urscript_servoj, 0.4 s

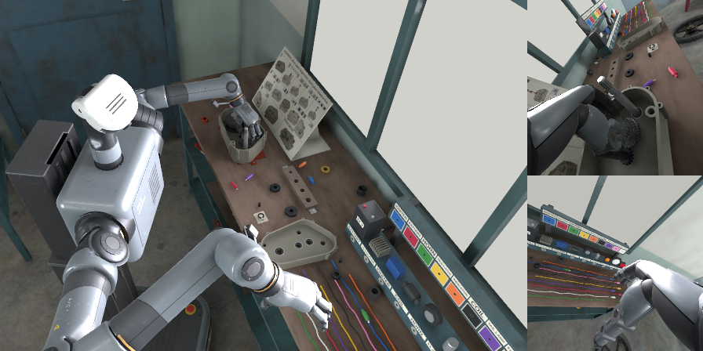R joints 52 101 -21 125 92 -79 46, 517 -299 450, 0 0 -100, 100 0 0, 96, tips 17 -13 122, 29 106 123, 6 107 125, -18 107 121. L joints -36 54 36 103 93 -70 -55, 328 580 87, 1 1 -100, -86 51 0, 39, tips 17 -18 124, 26 -73 125, 6 -72 125, -13 -40 63. Torso joints 687. Base. Camera 451 -707 1303, -2 66 -75, 99 9 5
servoj([0.8997, 1.7649, -0.3725, 2.1848, 1.5988, -1.3748, 0.8105]) # right
rq_move(0) # right
set_thumb([0.017, -0.013, 0.122]) # right
set_index([0.029, 0.106, 0.123]) # right
set_middle([0.006, 0.107, 0.125]) # right
set_ring([-0.018, 0.107, 0.121]) # right
servoj([-0.6274, 0.9415, 0.6322, 1.7906, 1.6250, -1.2162, -0.9553]) # left
rq_move(152) # left
set_thumb([0.017, -0.018, 0.124]) # left
set_index([0.026, -0.073, 0.125]) # left
set_middle([0.006, -0.072, 0.125]) # left
set_ring([-0.013, -0.040, 0.063]) # left
set_torso([0.687])
set_base([0.000, 0.000, 0.0000])

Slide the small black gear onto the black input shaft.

servoj([0.8957, 1.7691, -0.3721, 2.1861, 1.6002, -1.3695, 0.8099]) # right
servoj([-0.6623, 0.9751, 0.7035, 1.8417, 1.6605, -1.2501, -0.8996]) # left
rq_move(156) # left
set_thumb([0.017, -0.020, 0.124]) # left
set_middle([0.006, -0.074, 0.125]) # left
set_ring([-0.013, -0.040, 0.066]) # left
set_base([0.000, 0.000, -0.0001])
